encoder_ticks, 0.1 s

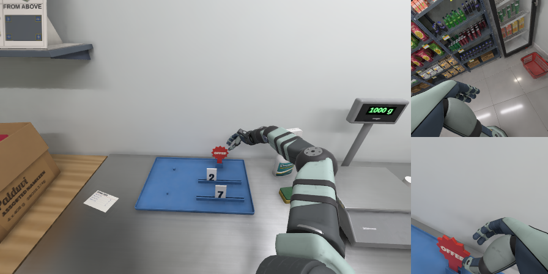R joints 128 80 29 54 19 -25 -32, 512 -671 1060, 48 42 -77, 66 -75 0, 32, tips 12 17 105, 20 61 105, 6 62 105, -9 34 55. L joints 160 -12 -77 79 64 -95 20, 200 474 1460, 36 5 -93, 83 -47 30, 81, tips 13 10 103, 18 -89 104, 3 -89 105, -11 -90 102. Torso joints 821. Base. Head -47 33. Camera 113 -68 1575, 57 -61 -54, -73 -68 0
3504,2956,2383,2661,2261,1759,1687,32,12,17,105,20,61,105,6,62,105,-9,34,55,3869,1914,1169,2950,2777,962,2272,81,13,10,103,18,-89,104,3,-89,105,-11,-90,102,821,0,0,2048,1514,2422

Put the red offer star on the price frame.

3437,2943,2399,2679,2200,1786,1741,23,13,22,105,20,56,105,6,57,105,-9,34,55,3869,1914,1169,2950,2777,961,2272,81,13,10,103,18,-89,104,3,-89,105,-11,-90,102,821,0,0,2048,1514,2422
